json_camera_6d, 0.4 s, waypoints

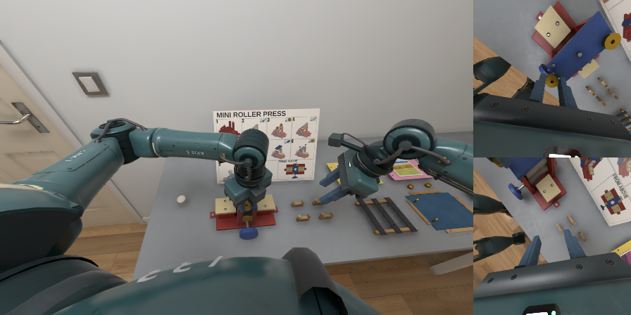R 238 89 462, -33 59 74, 32 -67 67, 46. L 28 132 480, -1 71 70, 81 -41 42, 25. Base. Camera 598, 0 -72 -70
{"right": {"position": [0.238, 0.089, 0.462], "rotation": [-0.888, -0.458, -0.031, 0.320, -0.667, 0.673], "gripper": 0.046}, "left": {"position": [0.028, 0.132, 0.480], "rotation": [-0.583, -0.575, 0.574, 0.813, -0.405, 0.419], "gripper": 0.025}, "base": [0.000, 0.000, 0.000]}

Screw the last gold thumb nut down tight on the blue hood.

{"right": {"position": [0.238, 0.089, 0.462], "rotation": [-0.888, -0.458, -0.031, 0.320, -0.667, 0.673], "gripper": 0.046}, "left": {"position": [0.024, 0.130, 0.483], "rotation": [-0.581, -0.576, 0.575, 0.814, -0.404, 0.417], "gripper": 0.000}, "base": [0.000, 0.000, 0.000]}
